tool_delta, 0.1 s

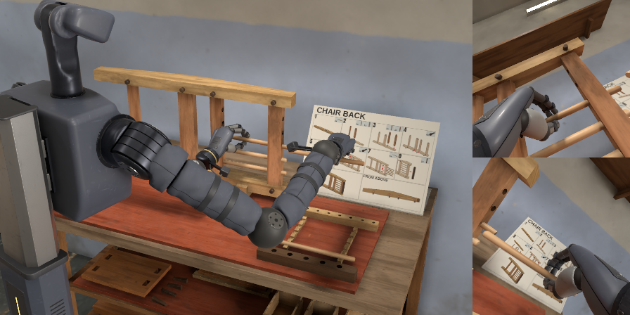R 293 776 1596, 23 83 51, 34 -56 76, 10, tips 15 34 124, 23 59 125, 6 59 125, -10 42 56, -22 42 51. L 16 788 1768, 65 33 68, -15 94 -31, 10, tips 15 -34 124, 23 -59 125, 7 -59 126, -10 -42 57, -22 -41 52. Base. Camera 1000, 0 43 90, 100 1 0

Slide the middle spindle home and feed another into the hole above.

R509539496484500500490t501511497i499495498m500495498r500500500l500500500 L500500500500500500490t501494498i499504499m500505499r500500500l500500500 B500500500
